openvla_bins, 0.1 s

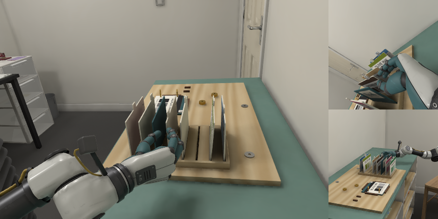R -2 59 538, 17 -44 88, 98 0 -19, 12, tips 15 34 124, 23 60 125, 6 61 125, -10 41 66, -21 39 60. Base. Camera 404, -9 -90 -43

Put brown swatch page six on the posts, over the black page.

128 129 129 128 128 128 31 128 128 128 128 128 128 128 128 128 128 128 128 128 128 128 128 128 128
